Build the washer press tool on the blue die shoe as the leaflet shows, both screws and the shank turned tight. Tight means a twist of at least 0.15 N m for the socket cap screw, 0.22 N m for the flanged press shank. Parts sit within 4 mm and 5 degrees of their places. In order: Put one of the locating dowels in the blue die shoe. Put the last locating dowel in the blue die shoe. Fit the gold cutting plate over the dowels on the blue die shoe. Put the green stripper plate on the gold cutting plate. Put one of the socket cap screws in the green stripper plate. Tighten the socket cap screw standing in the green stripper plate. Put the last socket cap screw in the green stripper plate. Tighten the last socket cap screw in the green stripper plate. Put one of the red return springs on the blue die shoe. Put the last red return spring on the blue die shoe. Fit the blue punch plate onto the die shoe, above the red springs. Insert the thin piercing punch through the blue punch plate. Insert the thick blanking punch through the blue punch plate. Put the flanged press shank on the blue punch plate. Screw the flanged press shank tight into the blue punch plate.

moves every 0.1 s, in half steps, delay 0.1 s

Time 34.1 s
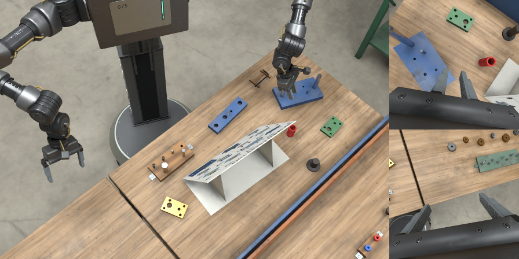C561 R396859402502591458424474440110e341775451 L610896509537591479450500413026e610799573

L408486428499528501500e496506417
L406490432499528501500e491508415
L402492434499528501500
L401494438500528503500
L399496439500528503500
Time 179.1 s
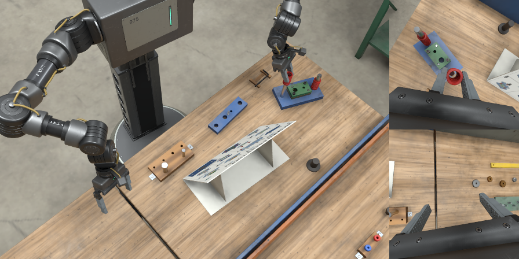C561 R442859377513591460443474422110e377775410 L606882523536591477446500416031e606796591

L501502502
L501504502
L501508502
L500510500
L500516500
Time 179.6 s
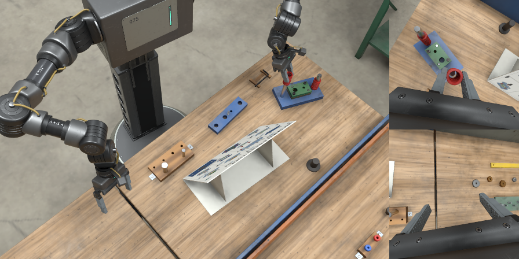C561 R442859378513591460443474422110e377775410 L607883524536591477447500416031e606797591

L500520500
L500528500
L500536500
L499546503
L498552501
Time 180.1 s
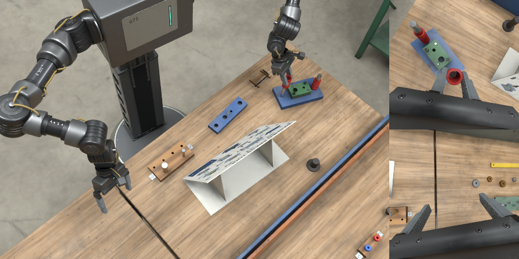C561 R442859378513591460443474422110e377775410 L607890523536591478447500415031e606799590

L498554501
L500552500
L500546500
L498538501e500510484
L498528501e500508488
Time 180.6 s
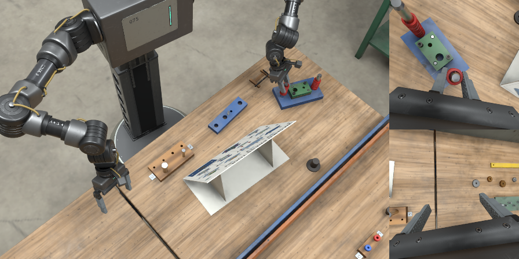C561 R442859378513591460443474422110e377775410 L607903523536591478447500416031e606806588

L500518500
L500510500
L498506501
L498504501
hold
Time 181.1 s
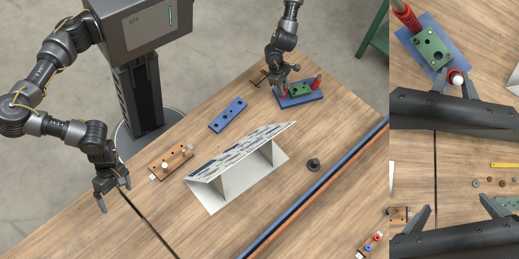C561 R442859378513591460443474422110e377775410 L607909524536591477446500416031e606807586

hold
L500500500500500500515
hold
hold
hold
L495488503
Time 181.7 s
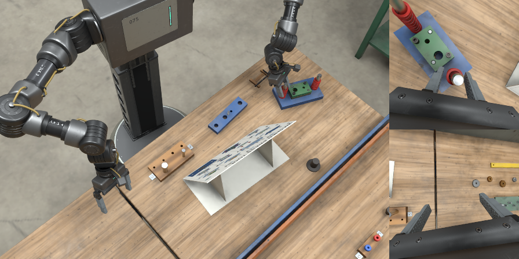C561 R442859378513591460443474422110e377775410 L607909524536590477446500416046e606807586

L484464509
L474442510501494502500
L466430508503486505500
L459432501504476507534
L454450492504468507500e517478412
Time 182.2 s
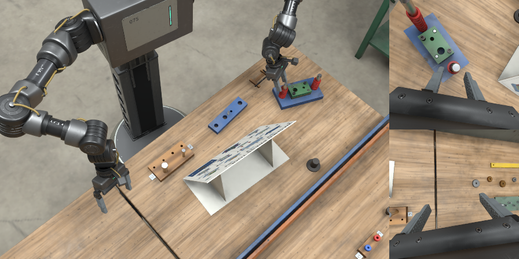C561 R442859378513591460443474422110e377775410 L602898525535591479450500413046e606803587

L451468482502464508500e513474389
L446478478499464510500e504464382
L443484477496464509500e500460383
L443490477494466510500e492462394
L442496476493466511500
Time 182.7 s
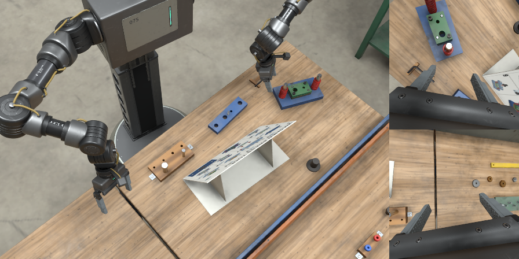C561 R442859377512591460443474422110e377775410 L588889521533594489479496402080e608796562

L444500475490466510500
L444504475488468511500
L446508474489468513500
L446512474492466514500
L445514472495466515500
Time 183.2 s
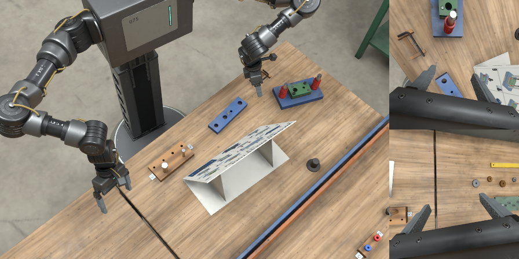C561 R442859377513591460443474422110e377775410 L573890515526596489509486401080e605794542

L444516475497466515500e477506444
L444518475499466514500
L448520477500468516500
L448526477503466517500
L451530479504466516500
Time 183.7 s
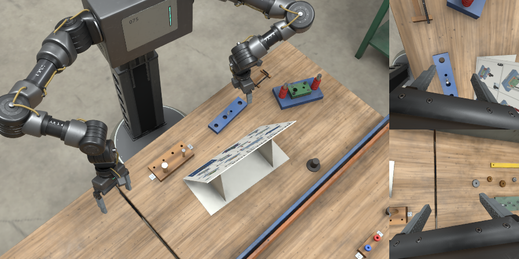C561 R442859377513591460443474422110e377775410 L559894508516598493541487410080e599797528

L453534478504466516500
L456540479504466516500
L459546480502468515500
L469550486502474511500
L482550492500482507500
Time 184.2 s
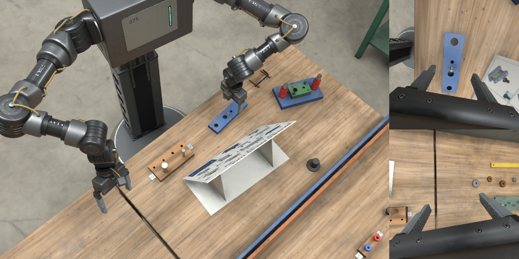C561 R442859377513591460443474422110e377775410 L547904502503600500568498426080e595806522

L489538497499490503500
L496518500
hold
L500500500
hold
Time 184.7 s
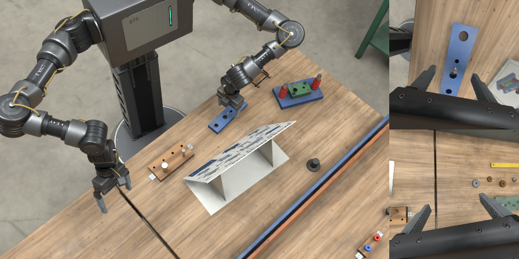C561 R442859378513591460443474422110e377775410 L544912501501600500574500433080e593813522

L500502500
L502514499
L501528497
L502540496
L501546497
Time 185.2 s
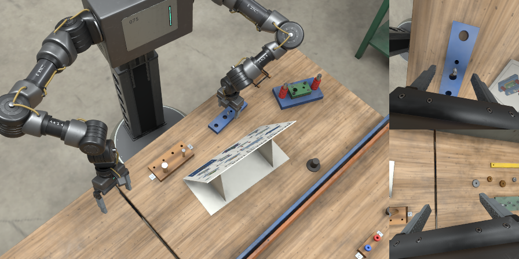C561 R442859378513591460443474422110e377775410 L544915501500600500574500433080e593815522

L501538497498500501500
L500526500
L501514502
hold
hold
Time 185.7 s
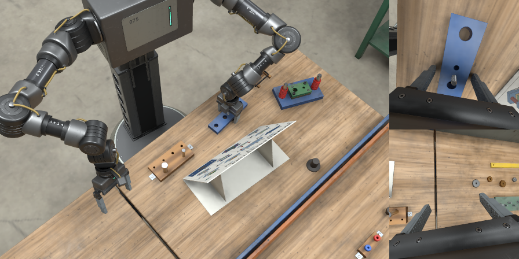C561 R442859378513591460443474422110e377775410 L544923500500600500574500432080e591822524

L499498498500500500460
L501498497500500500460
L500500500500500500460
hold
L500500500500500500460
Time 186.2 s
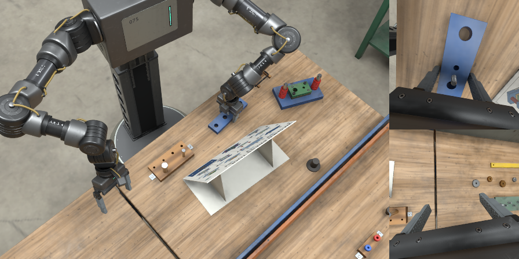C561 R442859377513591460443474422110e377775410 L544923500500600500574500433057e591822524

L500500500500500500490
L500500500500500500490
L500500500500500500490
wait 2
L503476501
L505450501500502500500
L515418503500506500500
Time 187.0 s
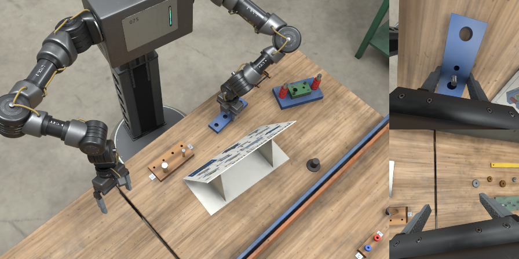C561 R442859377513591460443474422110e377775410 L545922500500600500574500433056e592821524

L527394510500512500500
L545394518500514500500
L560406523500516500500
L572420530500516500500
L582426531499516498500e539432588
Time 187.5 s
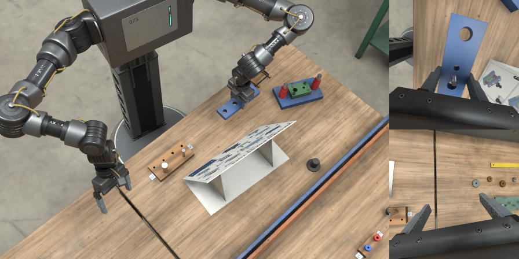C561 R442859377513591460443474422110e377775410 L556899504500600500565501424056e600804532

L586436534499516498500e534438596
L588442533499516498500e522454595
Re500502500 L589448534500514500500e518466596
Re500502500 L592452535500514500500e512470593
Re500502500 L594460536499514498500e506476587
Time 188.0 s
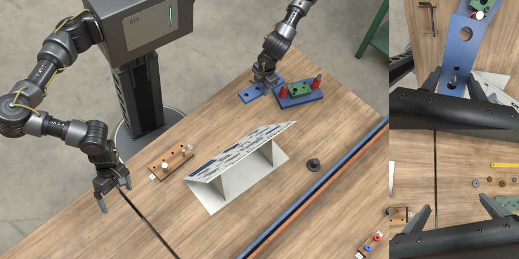C561 R442859377513591460443474422110e377775410 L579886513499600500553501415056e608792557

Re500502500 L595466538499516498500e501482578
Re500502500 L595472538499516498500e498486568
L595476538499514498500e496488562
L597484537499514498500e495494547
L594494536501514497500e497498534
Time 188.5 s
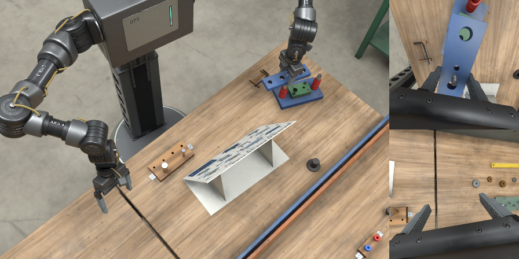C561 R443859378512591460443474422110e377776410 L605881523499600500540500408056e608788577

L586512534501512497500
L573524527501510497500
L548532519
L523528508499502498500
L504512502
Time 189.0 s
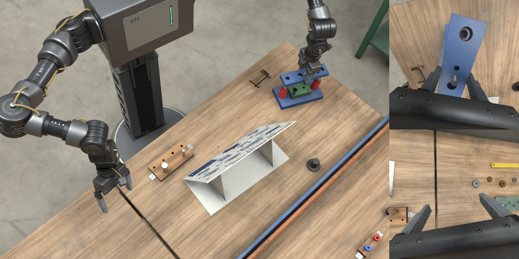C561 R443859378512591460443474422110e377775410 L625889530500600500532500405056e608790582

hold
hold
hold
hold
hold
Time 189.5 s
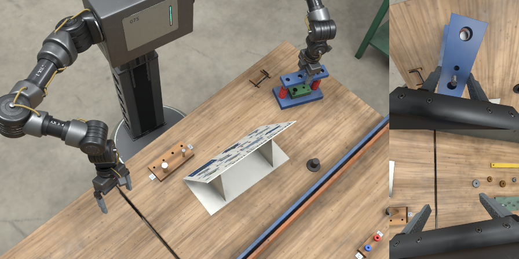C561 R442859377512591460443474422110e377775410 L625891531500600500531500405056e608792582

hold
L492486498
L492486498
hold
hold
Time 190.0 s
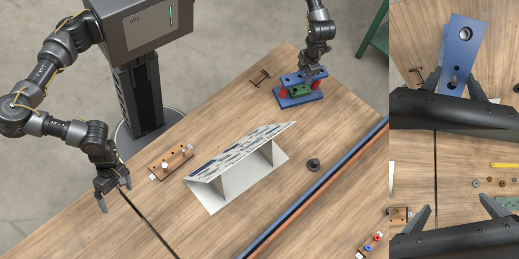C561 R443859377512591460443474422110e377775410 L624891530500600500531500405056e608792582

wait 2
L497490499
L497492499
L497496499
L496498500
L496500500
